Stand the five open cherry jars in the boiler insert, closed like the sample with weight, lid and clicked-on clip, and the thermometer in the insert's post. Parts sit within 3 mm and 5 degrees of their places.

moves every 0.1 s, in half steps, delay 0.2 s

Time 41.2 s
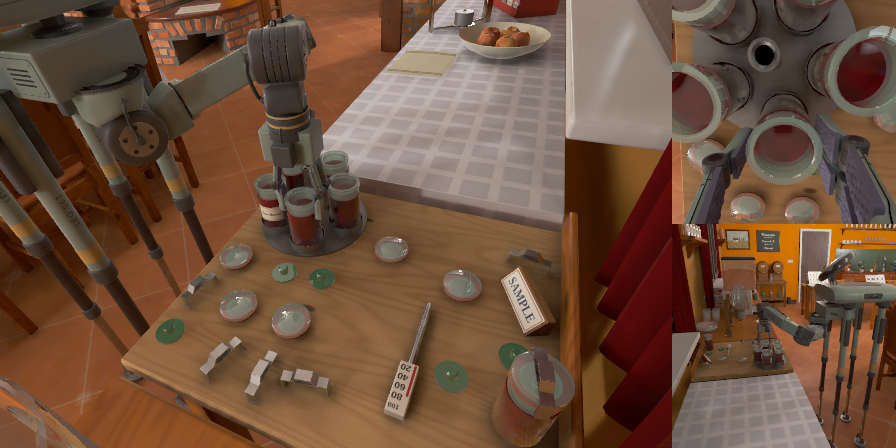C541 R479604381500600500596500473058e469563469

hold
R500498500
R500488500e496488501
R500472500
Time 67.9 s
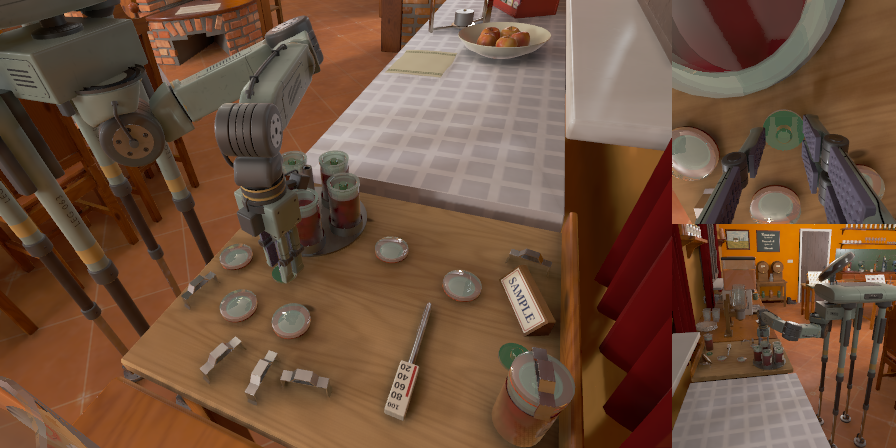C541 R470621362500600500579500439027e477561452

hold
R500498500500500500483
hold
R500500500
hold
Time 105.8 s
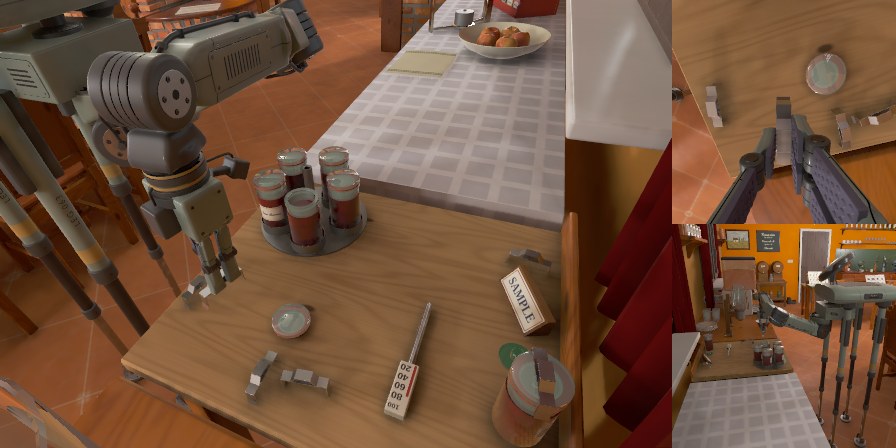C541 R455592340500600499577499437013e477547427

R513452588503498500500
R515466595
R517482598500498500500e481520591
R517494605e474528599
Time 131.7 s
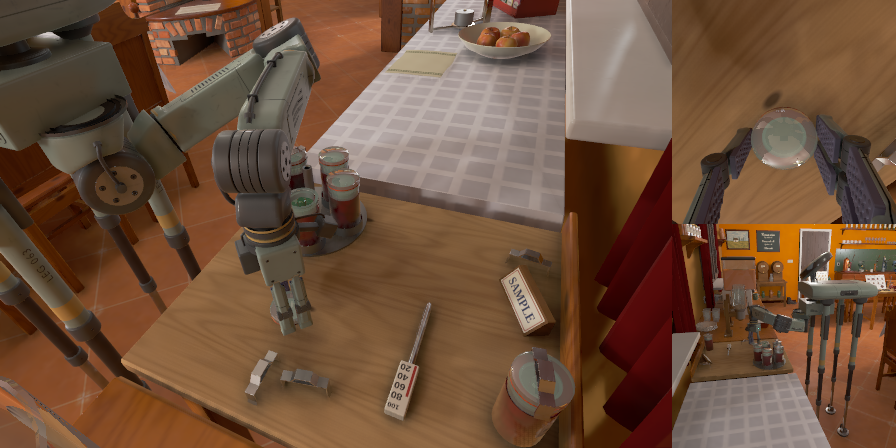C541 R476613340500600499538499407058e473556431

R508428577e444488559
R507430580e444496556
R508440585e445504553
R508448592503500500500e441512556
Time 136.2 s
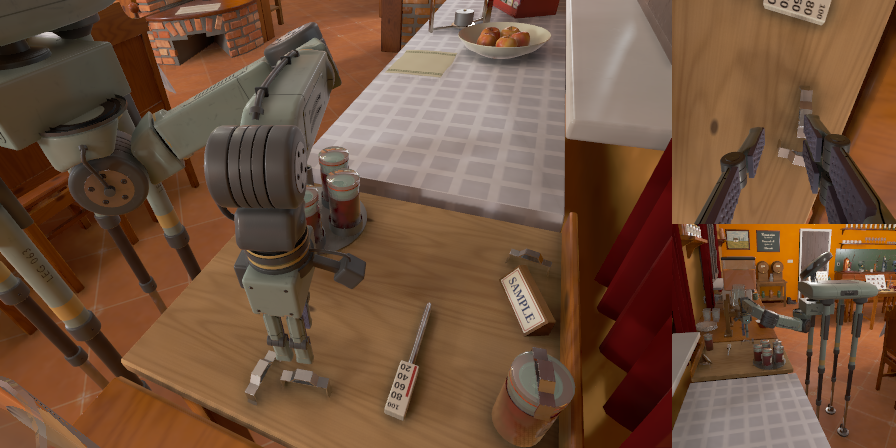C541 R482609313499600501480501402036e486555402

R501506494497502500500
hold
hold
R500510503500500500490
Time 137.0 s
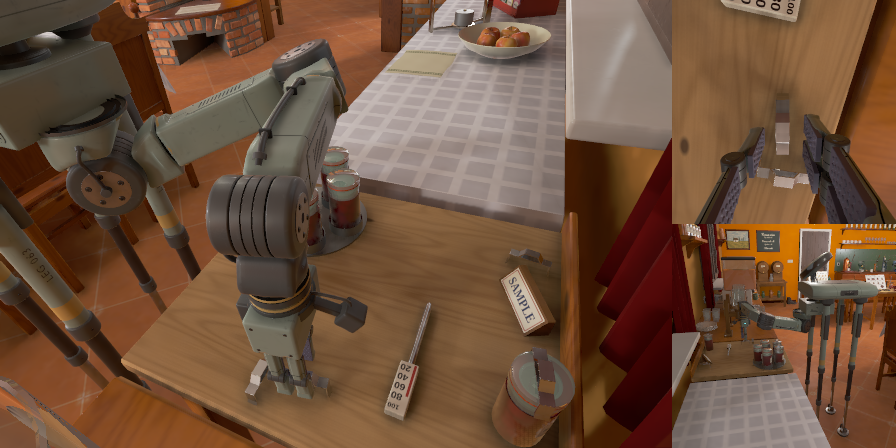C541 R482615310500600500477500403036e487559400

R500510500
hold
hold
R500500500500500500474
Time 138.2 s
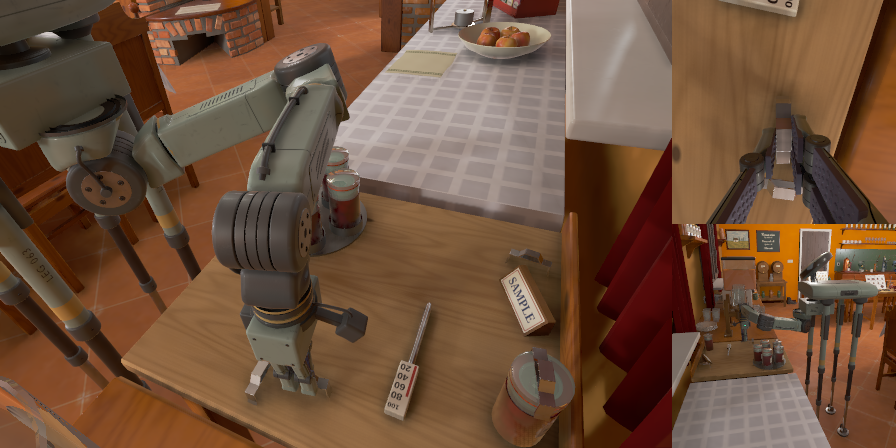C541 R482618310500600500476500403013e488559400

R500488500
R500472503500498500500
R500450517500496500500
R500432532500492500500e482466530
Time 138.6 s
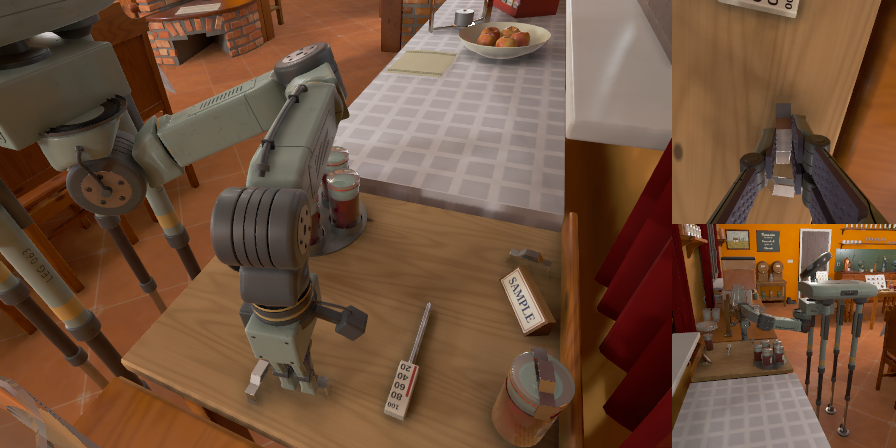C541 R482615310500600500477500403013e487558401

R498424550500486500500e473460546
R497426566503484500500e468462559
R497428576501482502500e464470567
R496430578501480502500e462474568
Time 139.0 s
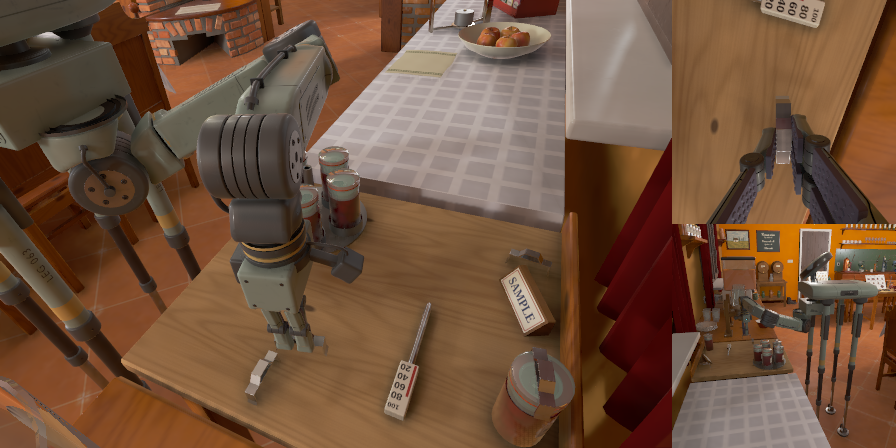C541 R482600320500600500486500401013e482551410

R499430582501480502500e458476566
R497432580503480500500e456478563
R499434582503478500500e453482562
R498438584502478499500e450486562
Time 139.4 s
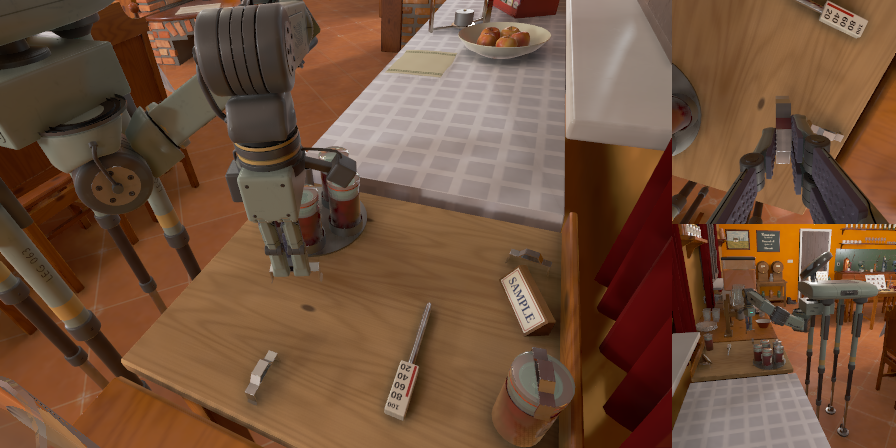C541 R481585337500600499500499400013e473546425

R497452590501478502500e448496566
R497468597501476502500e443504572
R497494600501474502500e441520576
R497520597503476500500e441532573
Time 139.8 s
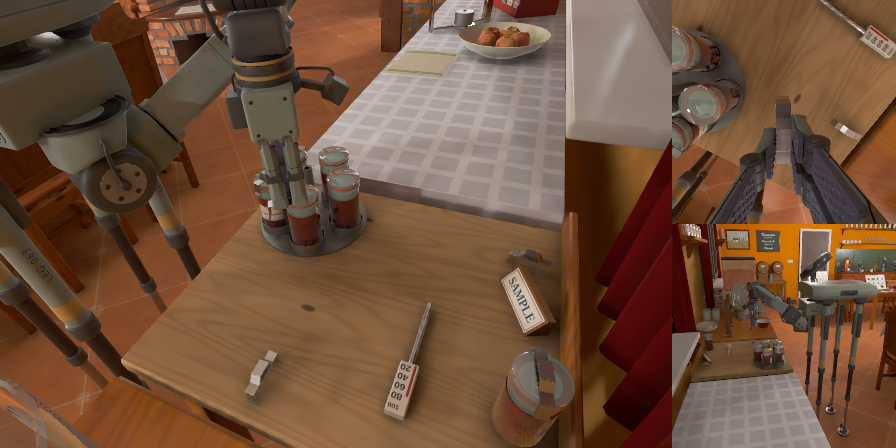C541 R480574357500600499517499401013e461545439

R498542592501478502500e428528572
R497554583500478500500e417516566
R497546558500484500500e439514545
R499532537502490499500
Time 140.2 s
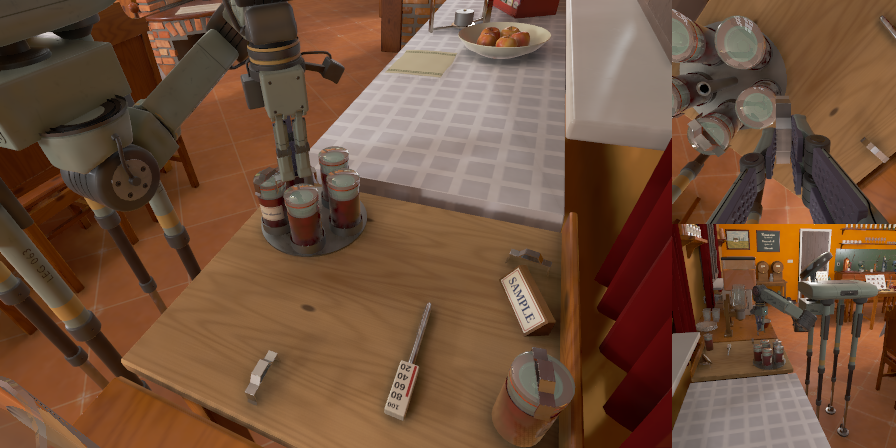C541 R480581376500600499534499406013e446550455

R500516517
hold
hold
hold
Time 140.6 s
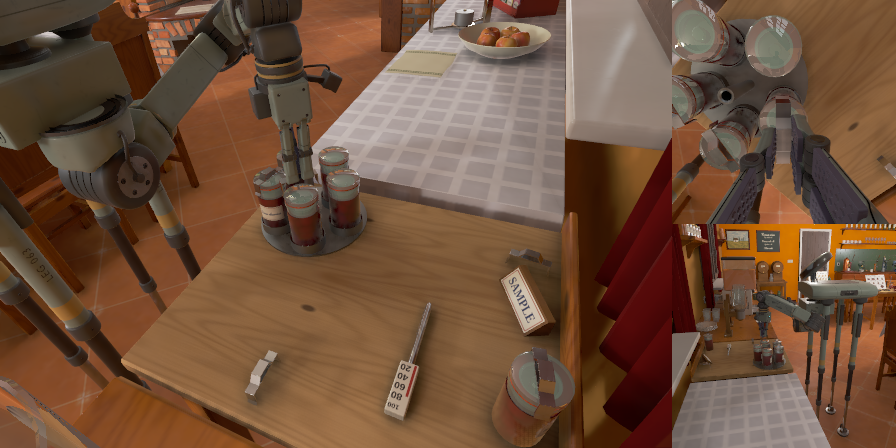C541 R479586381500600500538500407013e441553458

R500514500
R500528500
R500530500
R500526500498500501500
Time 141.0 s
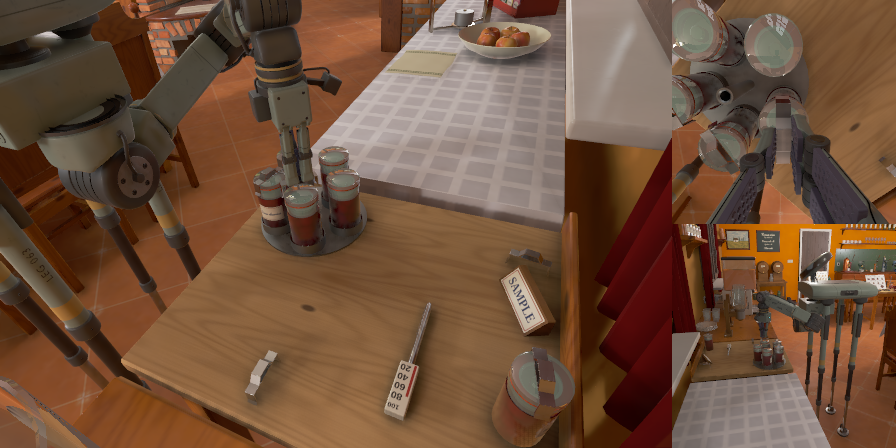C541 R479589381500600500538500407013e442554459

R500520500e498506501
R500516500
R500512500
R500514500
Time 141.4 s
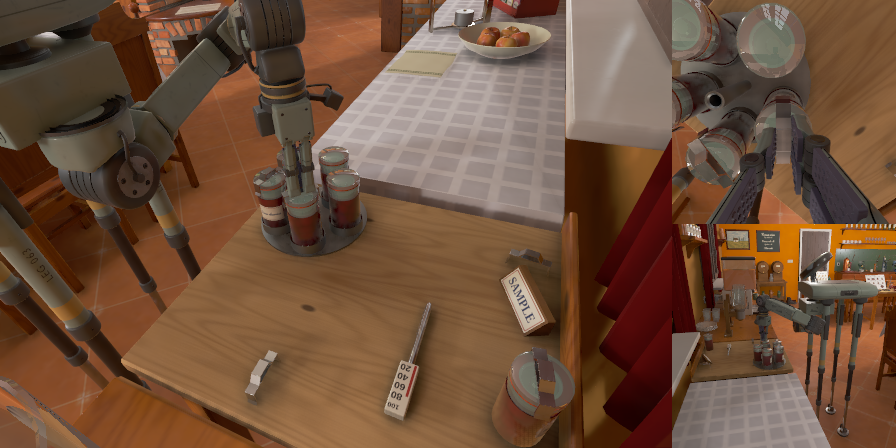C541 R479593381500600500538500407013e442557460

R500518500
R500522500
hold
R500522500
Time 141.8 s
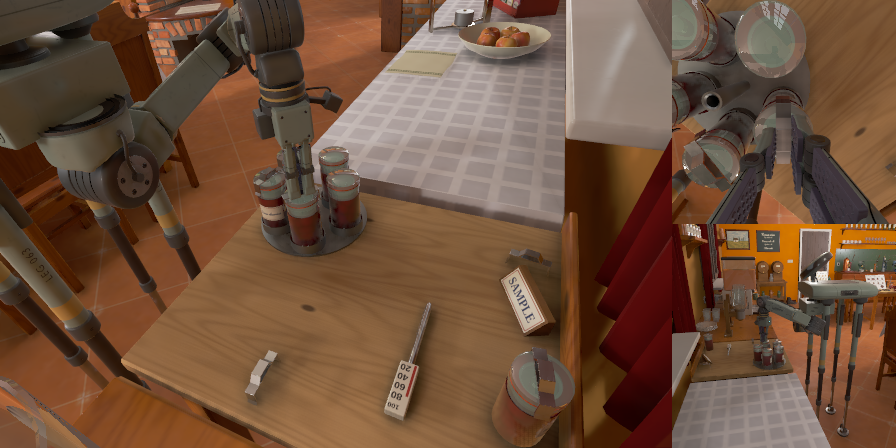C541 R479594381501600499538499407013e442557460

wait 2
R500512500
R500504500501500502513
R500502500
hold
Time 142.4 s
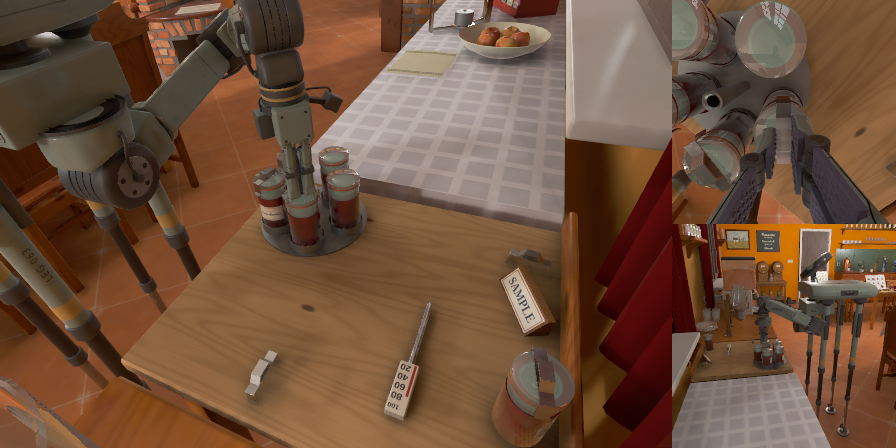C541 R479594381500600499538499407015e442558460

hold
R500496500
R500486500
R499470496500500500510e499476491
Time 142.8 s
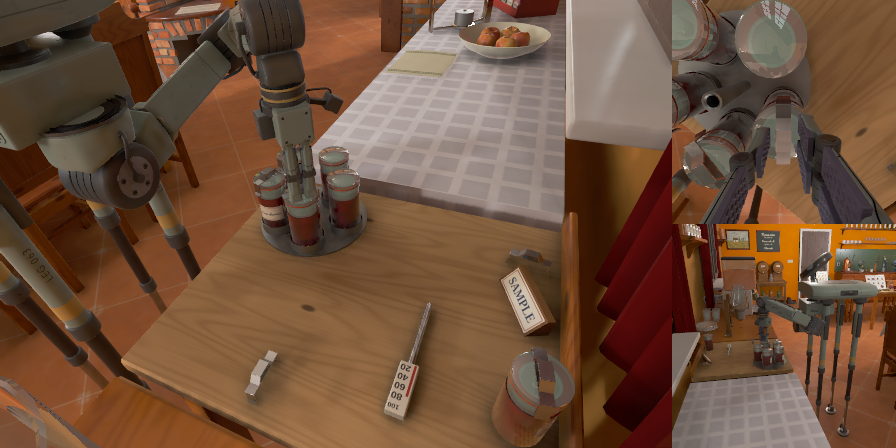C541 R479594381500600500538500407026e442558460

R497448482500494500500e505456479
R495432462500486500500e513440466
R489442432500478500500
R483462407500470500500e553446436
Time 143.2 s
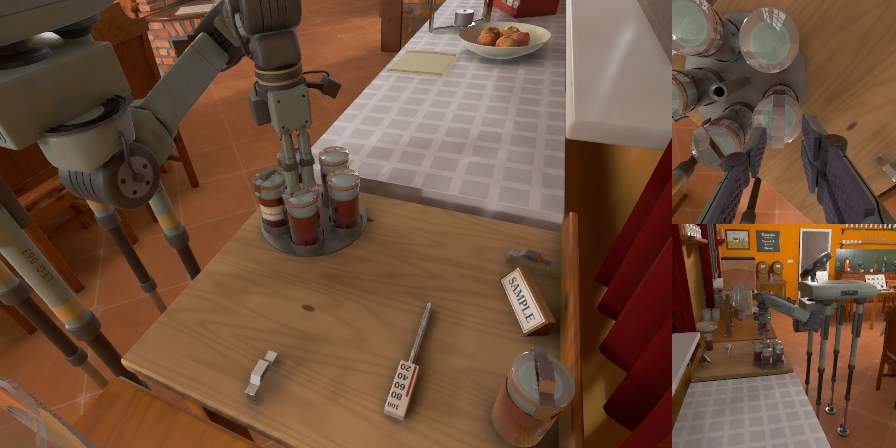C541 R479584377500600500542500409036e443549456

R481488396501466502500e573470430
R481506393500464500500e577482424
R482528398500466500500e579502425
R482548401497468500500e584524424
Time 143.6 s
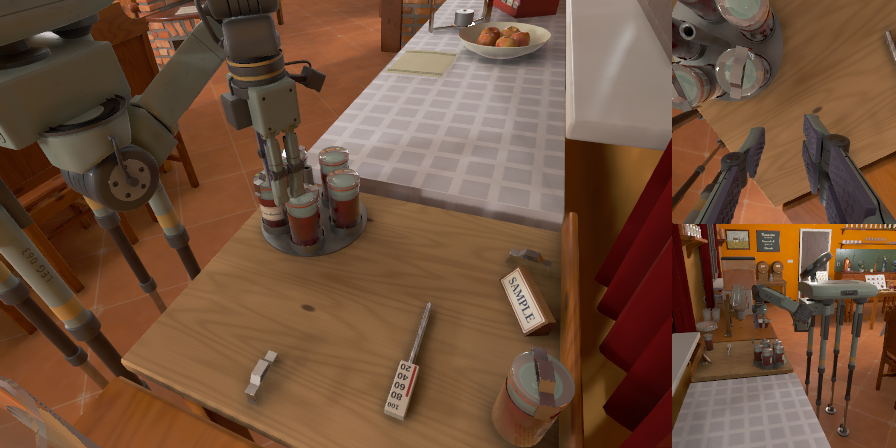C541 R475579356500600501562501422036e456541441

R483566407497470500500e582538425
R485572413498470501500e569534427
R486574417498472501500e560534426
R486576417499472498500e555536422
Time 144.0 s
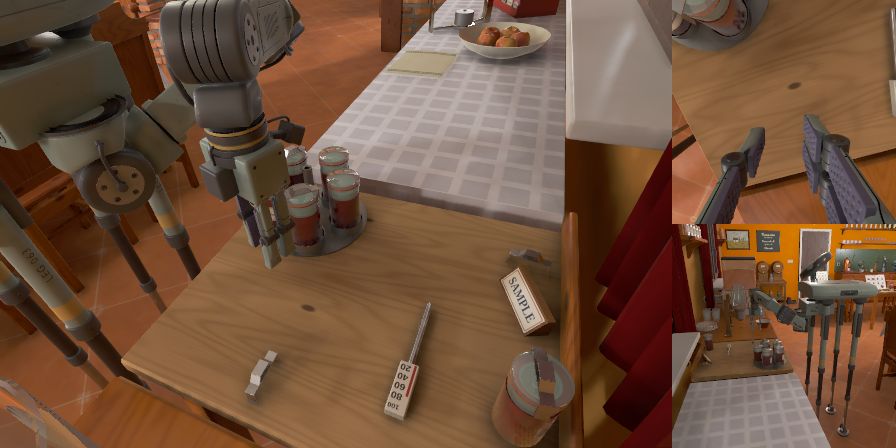C541 R471591336499600501579501438036e473546425

R486578417499472498500e544524420
R485572423497474500500e538528422
R489554442497482500500e534540440
R494536460497488500500e523534460
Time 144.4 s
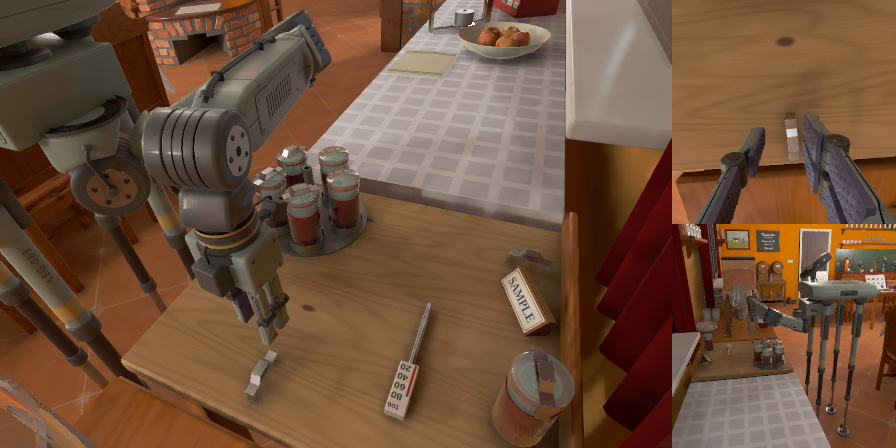C541 R468607319500600501590501455036e483552407

R499518481
hold
R501500502500500500500
R501500502
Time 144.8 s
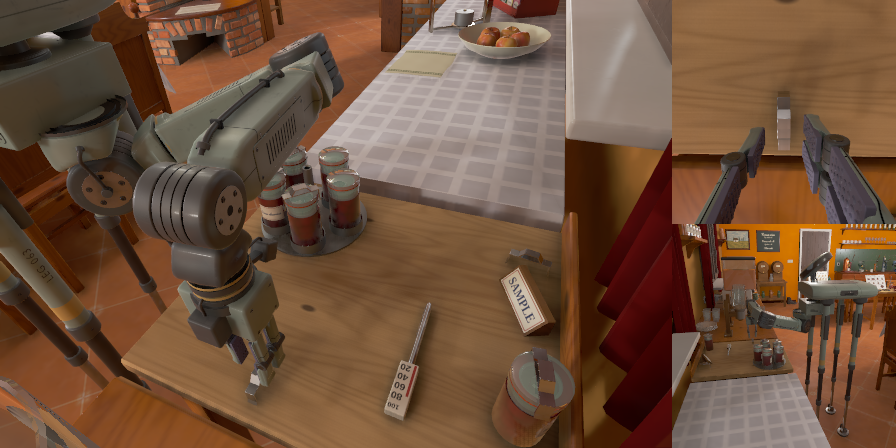C541 R467612313500600500592500460036e486556401

R500502500500500500490
R501510502500498500500
R502520503
R501522502500498500500
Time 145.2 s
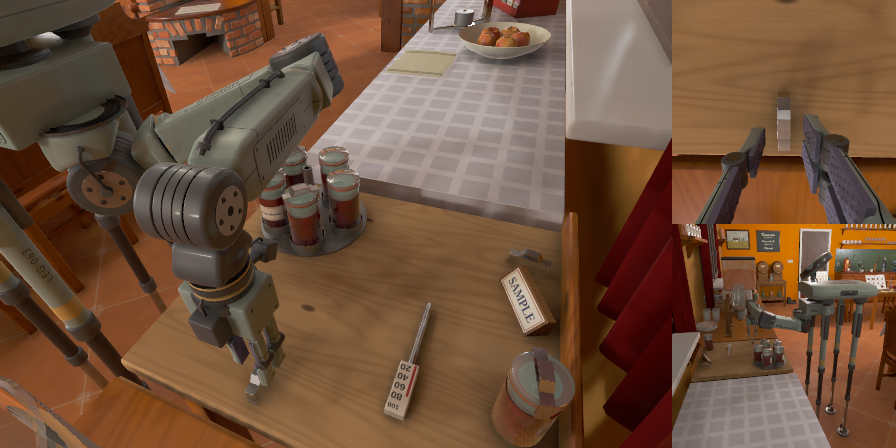C541 R468613313500600500592500461029e486556402

R500520500
R500514500
R498510501
hold
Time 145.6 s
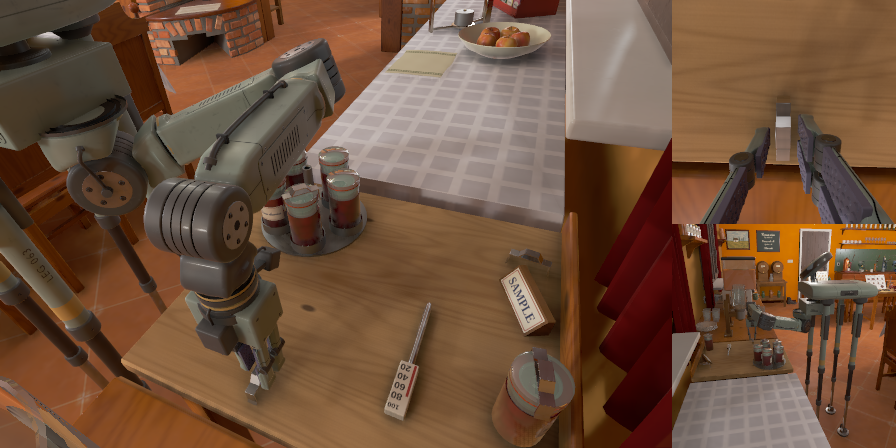C541 R468617314500600500592500462026e487558402

R500502500
hold
R500500500500500500474
hold
hold
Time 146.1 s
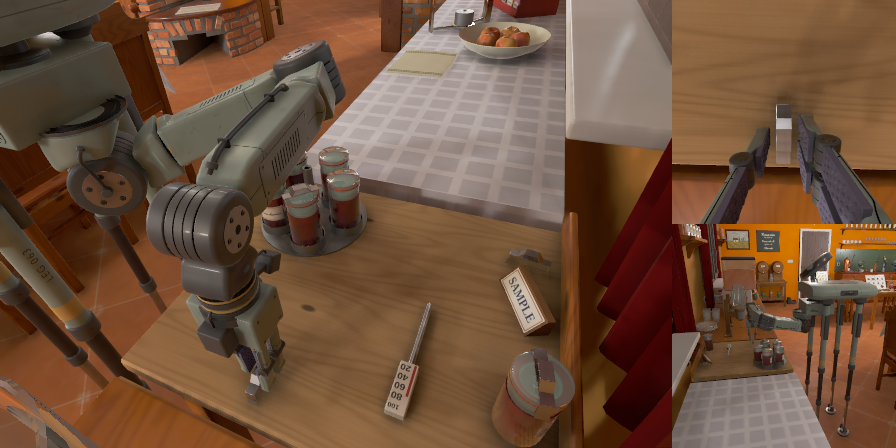C541 R468618314500600500592500462026e487559402

hold
hold
hold
hold
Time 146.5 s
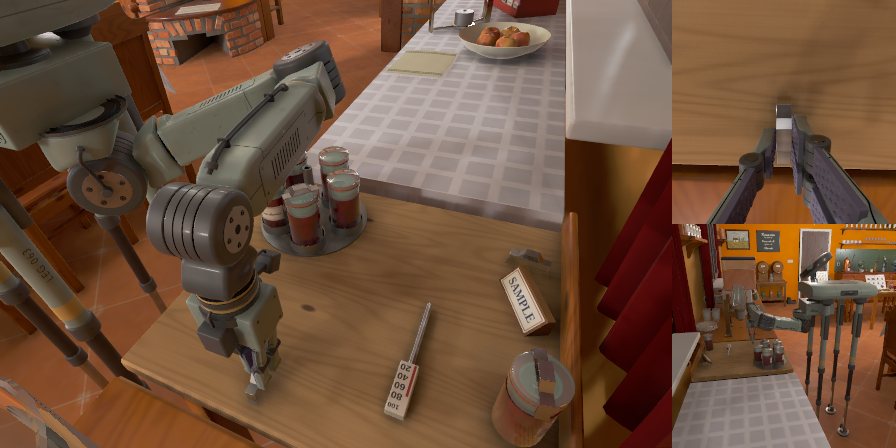C541 R468618314500600500592500462014e487559402

hold
R500492500
R501480502
R505458511500496500500e490478514
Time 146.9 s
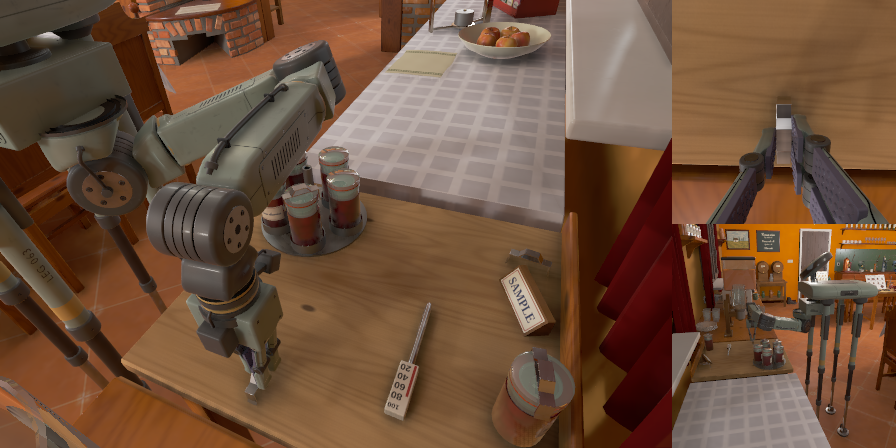C541 R468618314500600500592500462013e487559402

R511436529500490500500e482470534
R520420549500486500500e473468556
R527420567500482500500e467474567
R530424574501478502500e463478572
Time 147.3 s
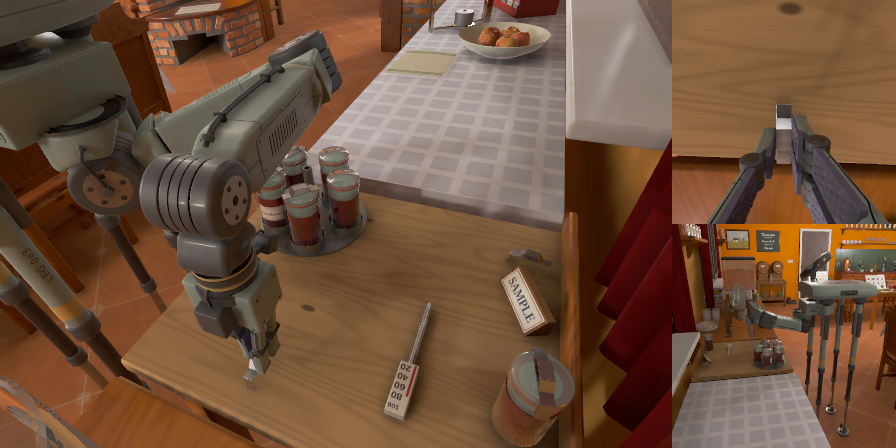C541 R469607318500600500594500466013e483553409

R530426577501478502500e461478569
R530430581503476500500e459482568
R532434585503476500500e455486565
R536450590503474500500e453496569
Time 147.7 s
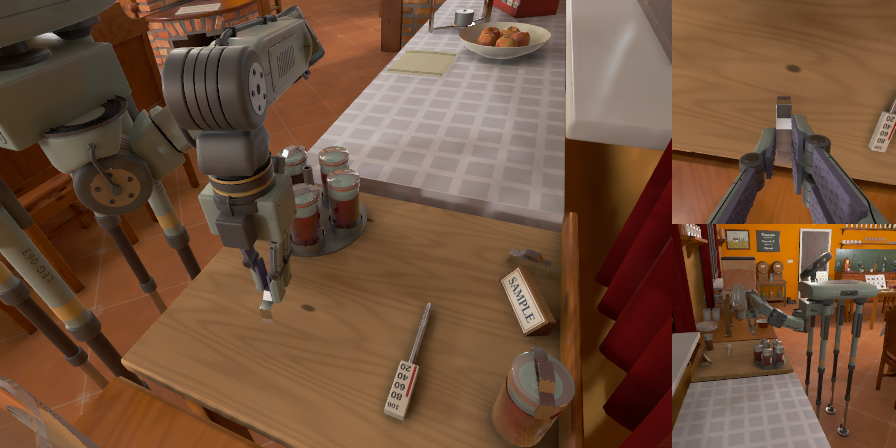C541 R475590334500600499598500481013e475549424

R540468599502472499500e450506572
R540484602500470500500e448514573
R540496602501470502500e445514568
R542500605503470500500e427494566
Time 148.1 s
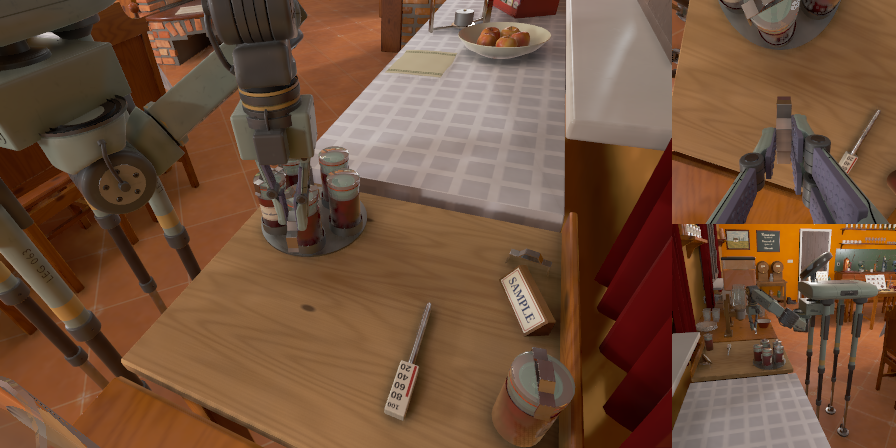C541 R483581354500600499600500501013e464550440

R542502605502470499500e425490557
R540506602502470499500e438506551
R539518597500472500500e452522543
R531524579502478499500e459512531
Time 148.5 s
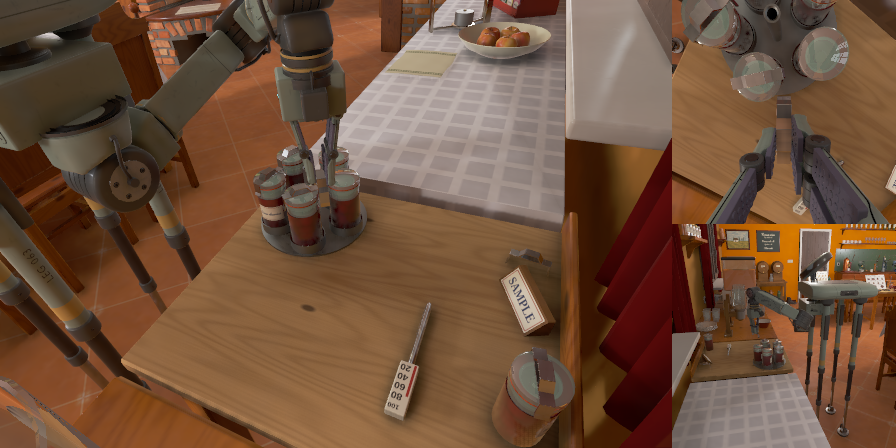C541 R492581376500600500597500523013e450551452

R520522552502484499500e462492519
R511514526502492499500e471482508
R504506509e487488502
hold
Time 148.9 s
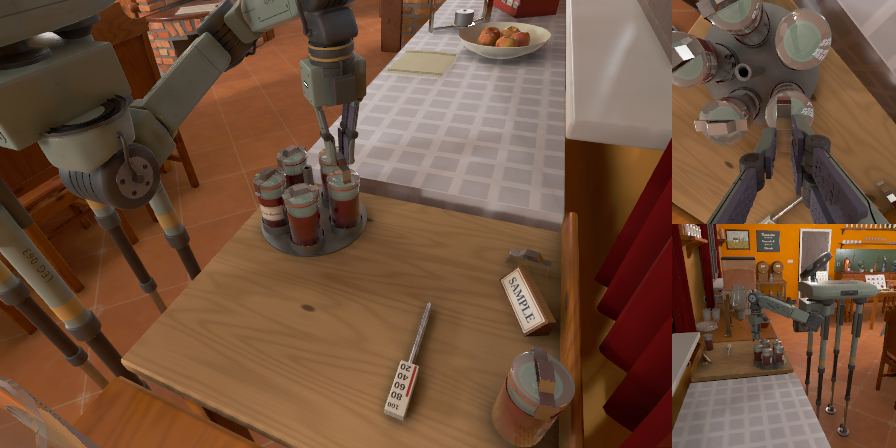C541 R497585391500600500593500537013e442551457

hold
hold
R500516500
R500528503
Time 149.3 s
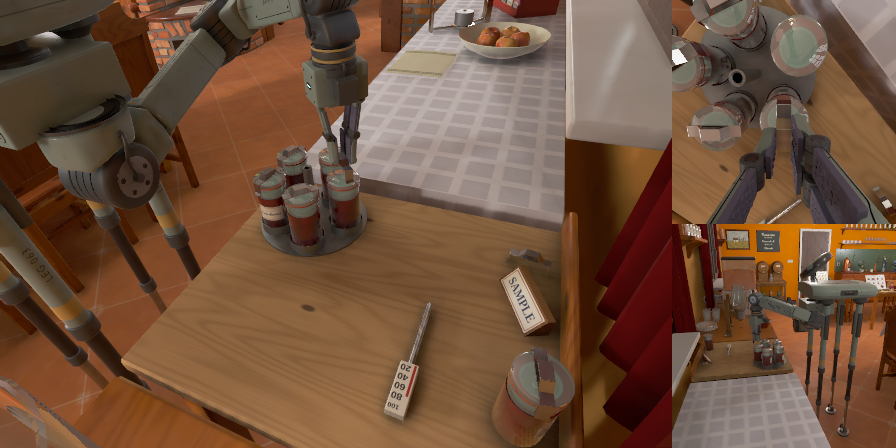C541 R497586391500600500593500537013e441550457

R500530503
R500526500
R499520498
R500516500
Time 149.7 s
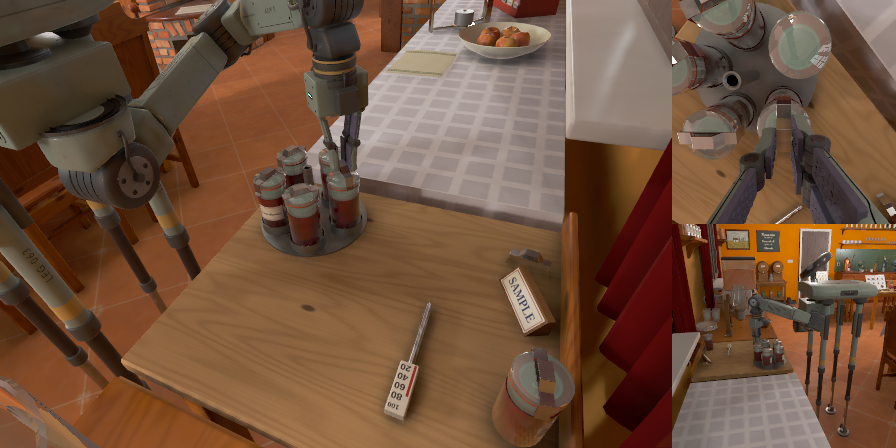C541 R497591392500600500593500537013e441554459

R500512500e497500502
R500514500
R500520500
R500524500
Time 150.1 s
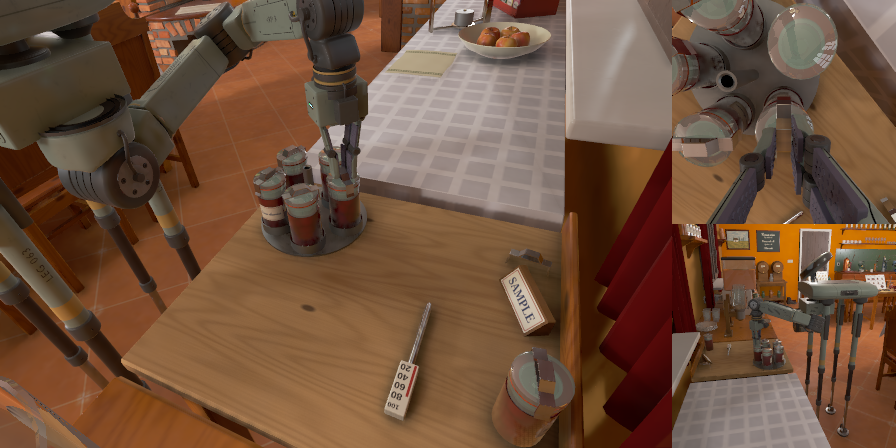C541 R497593392500600500593500538013e441554459

R500526500
hold
R500524500
hold
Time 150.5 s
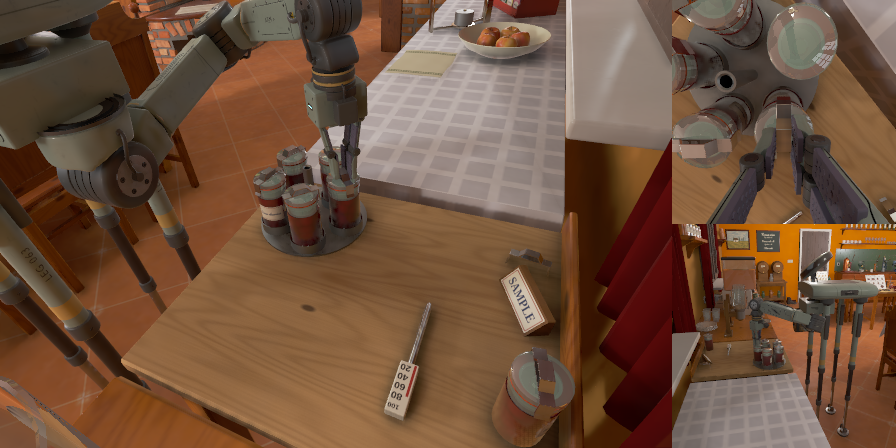C541 R497594392501600500593499538013e441554459

R500520500
R500512500
R500504500500500503513
R500502500
hold
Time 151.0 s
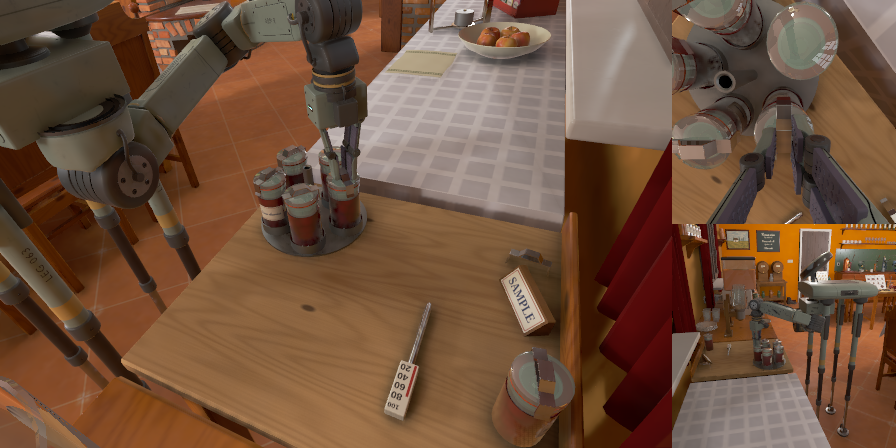C541 R497594392501600500593499538013e441554459

hold
hold
hold
R500498500
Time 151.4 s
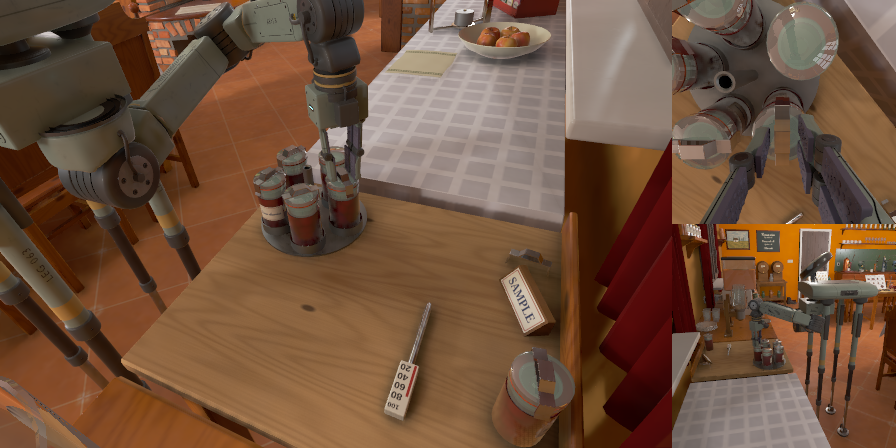C541 R497594392500600500593500538026e441555459

R500488500
R503470498500498500508
R519448492500496500500e511466480
R537432484502492499500e524452464
R564442470502484496500e543456450
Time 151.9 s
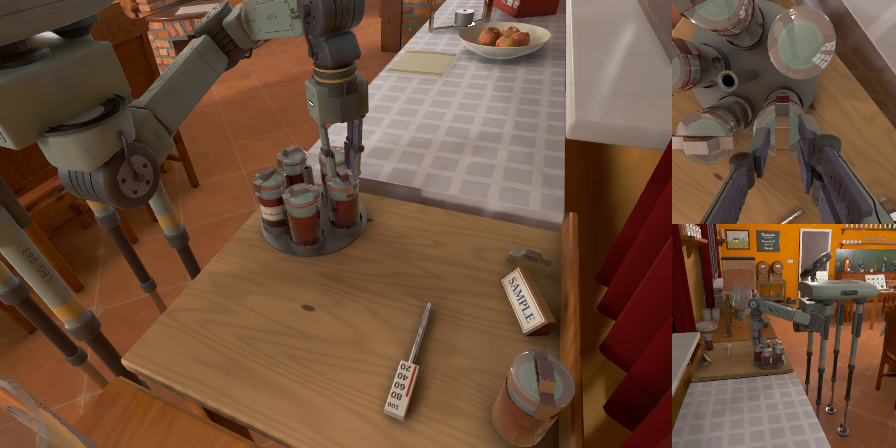C541 R498591391500600500592500538027e442553458

R587462461504478495500e560464439
R598484456504478495500e566474434
R602496453503476493500e567482431
R606504453503476493500e568488426
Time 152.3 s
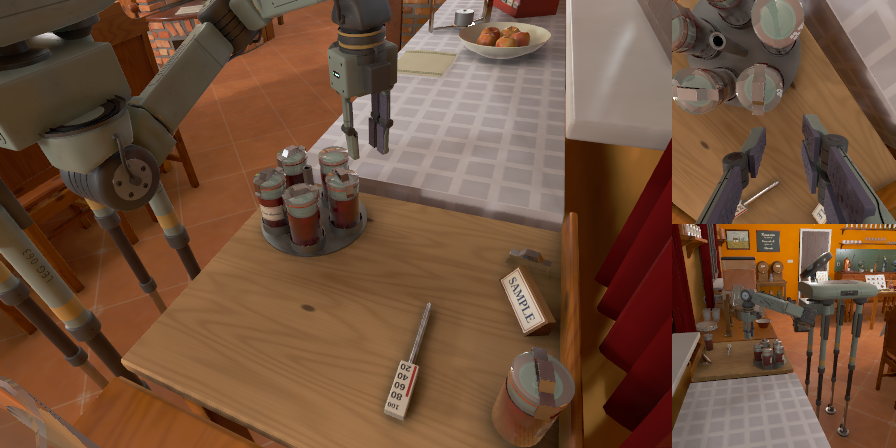C541 R513579385502600502587497549034e454543445

R603510455504476492500e564496424
R600524454504476492500e564508424
R595542458504478492500e560520429
R592562460503478493500e556530434
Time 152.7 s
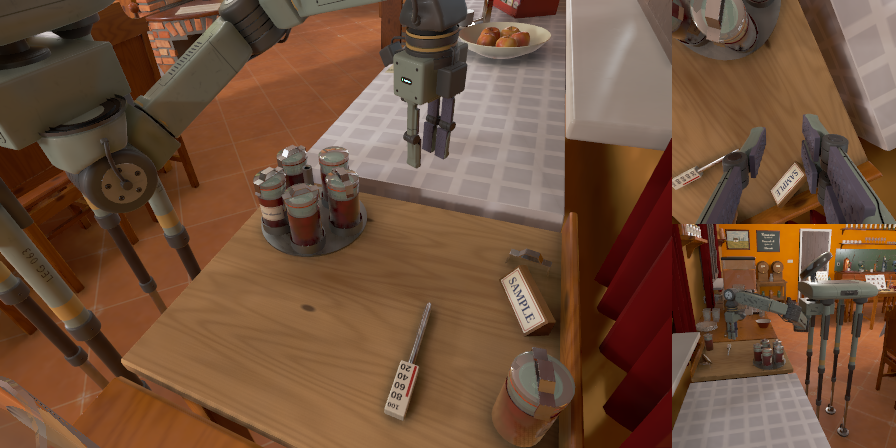C541 R535580375505600505577493564034e468542428

R582574464504480495500e550536438
R578578465504482495500e547540438
R578578465504482495500
R578580465504482495500
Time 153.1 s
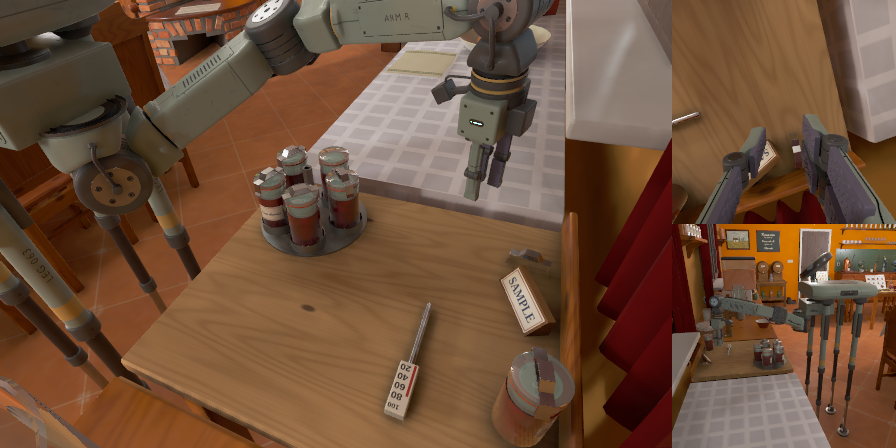C541 R553592367506599509566490575034e480549413

R574578466505482494500
R559560473504486495500
R539540482502492496500
R520520493
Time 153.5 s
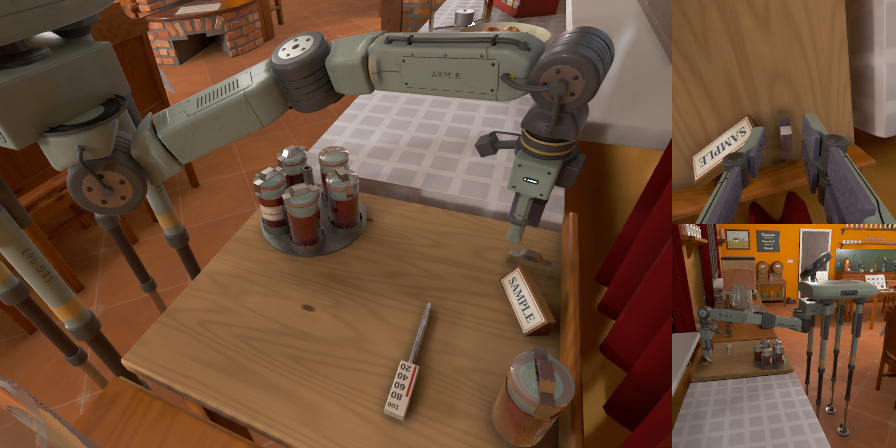C541 R569608359507599512555486582034e488560396

R506508498
hold
R500502500
hold
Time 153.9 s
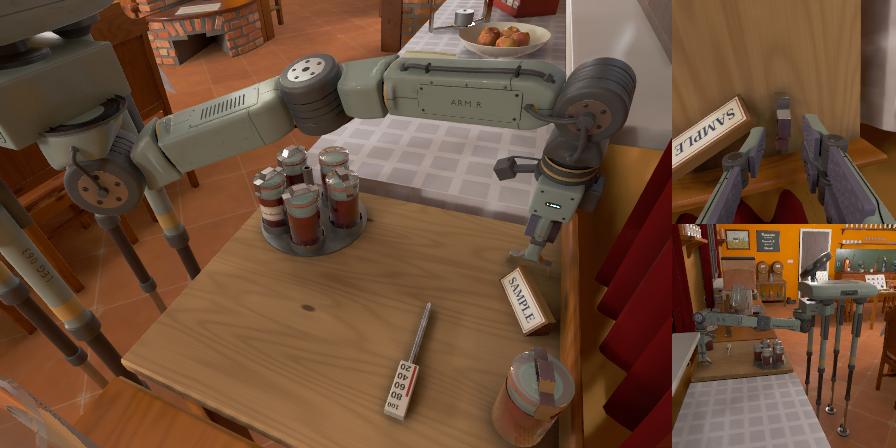C541 R573611358508599513553485583034e489562393

hold
hold
R502502499
hold
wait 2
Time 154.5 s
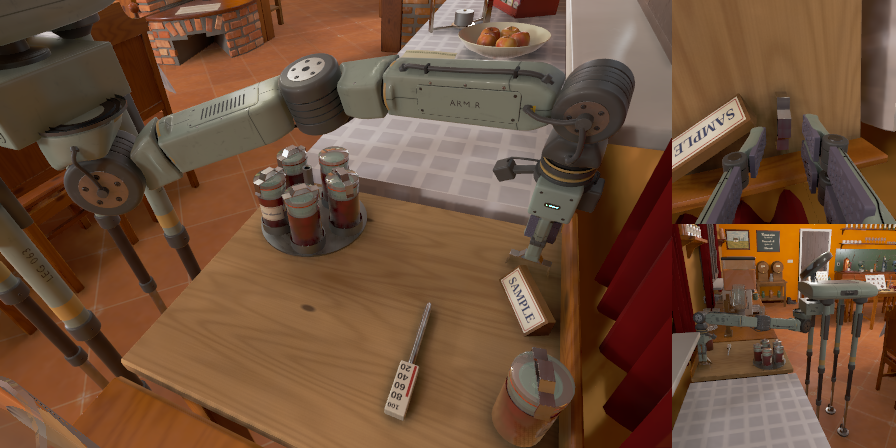C541 R573612358508599513553485583034e489562393

R501502504500502500488
R502506506500504500500
R502514506
R501522502
R500522500
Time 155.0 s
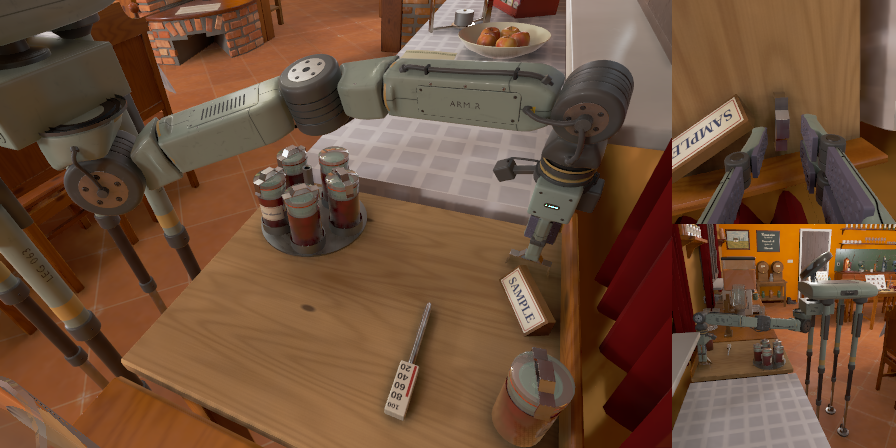C541 R573613359509599513555485582025e489563394

R500518500e500500503
R500512500
R500508500
R500506500
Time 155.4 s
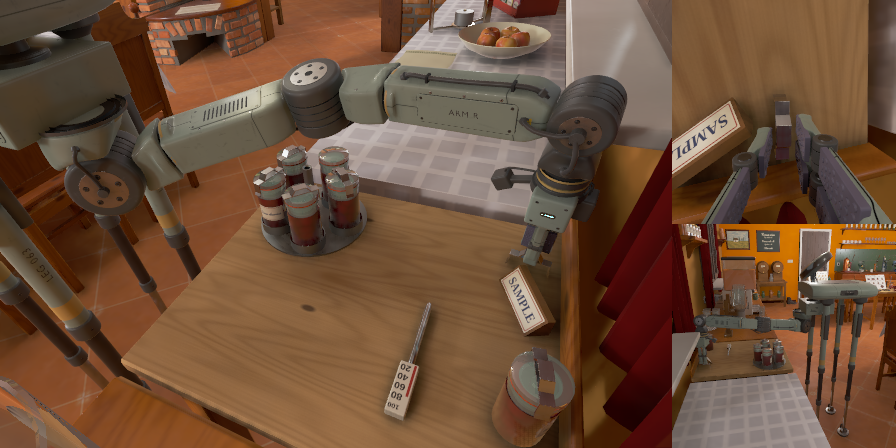C541 R573617359508599513555484582022e490563395

hold
R500500500500500500478
hold
hold
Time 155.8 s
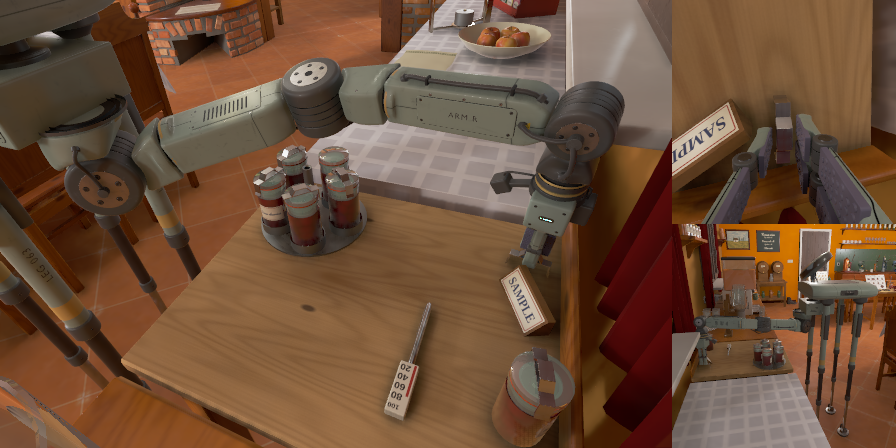C541 R573618359508599513555485582022e490564395

hold
hold
hold
R500498500
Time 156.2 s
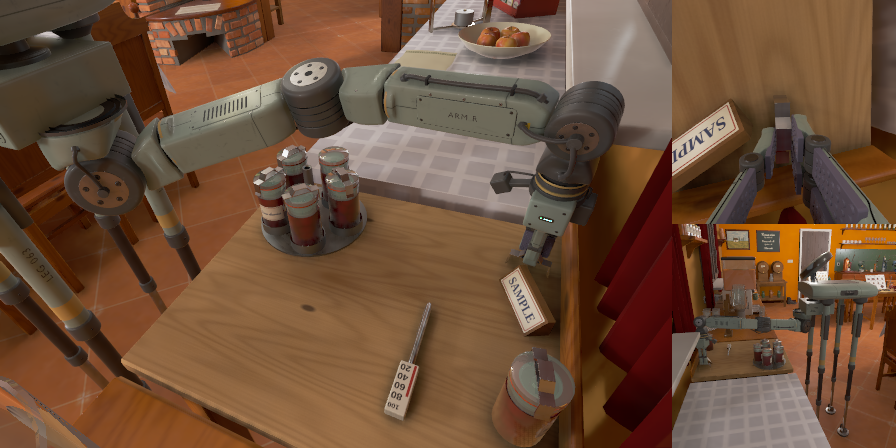C541 R573618359508599513555485582013e490564395

R500486500
R494468502
R475444506500496500500
R455426512498490501500
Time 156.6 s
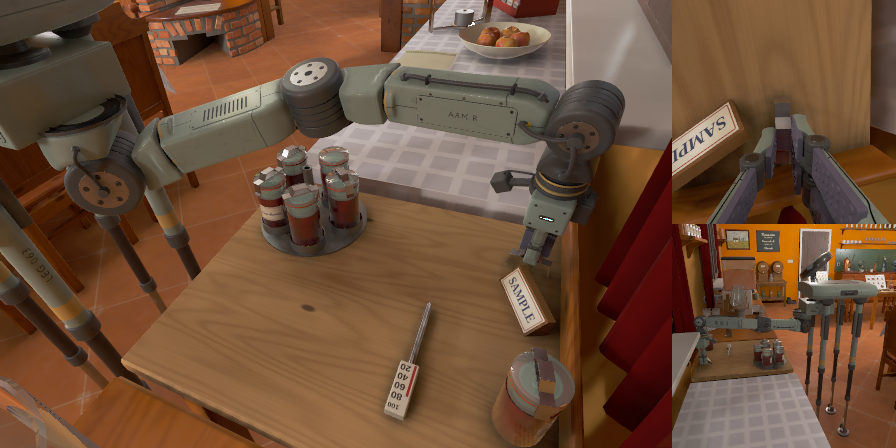C541 R573617359508599513555485582013e490563395

R437418518497486502500e472446554
R423420522497484502500e464442564
R421426526496482505500e460448562
R419428530496480505500e456450560
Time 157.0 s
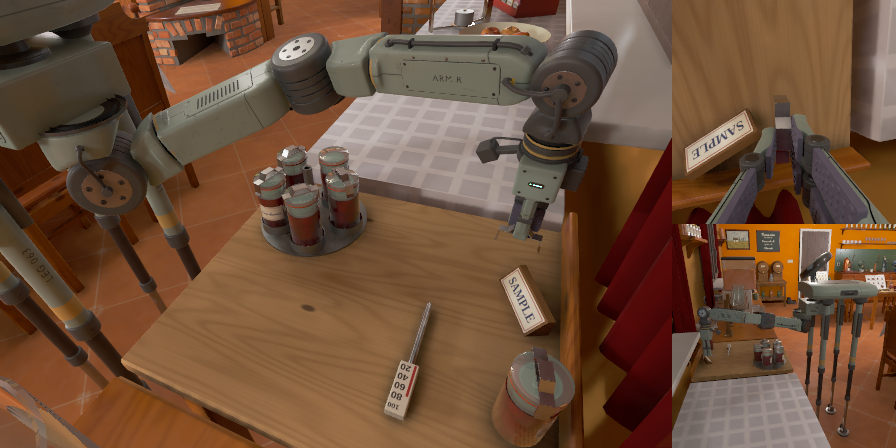C541 R563600361508599512548485586013e483552407

R416434534495480503500e453456562
R411438540495480503500
R407456548495478503500e450488579
R403476553496476505500
